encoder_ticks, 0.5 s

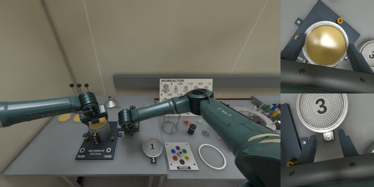R joints 76 26 -102 97 -129 77 101, 498 -105 47, 37 -14 -92, -36 -93 0, 45. L joints 94 19 -108 90 -112 68 84, 554 58 136, 41 3 -91, 10 -100 1, 86. Torso joints 486. Base. Camera 113 -30 572, 78 -28 -56, -34 -94 0
2909,2345,891,3152,580,2928,3201,45,3112,2267,816,3069,775,2820,3002,86,486,0,0,2048

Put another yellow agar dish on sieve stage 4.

2875,2333,878,3122,548,2901,3208,45,3103,2265,812,3064,766,2813,3005,82,486,0,0,2048
